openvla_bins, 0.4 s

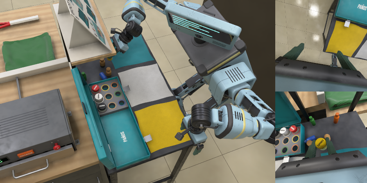R -163 -212 1534, -69 59 42, -37 -78 50, 31. L 218 205 1140, -4 56 83, -35 -79 51, 110. Base. Camera 1278, 5 -56 -83

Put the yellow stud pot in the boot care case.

148 173 97 128 128 128 62 128 128 128 128 128 128 255 128 128 128
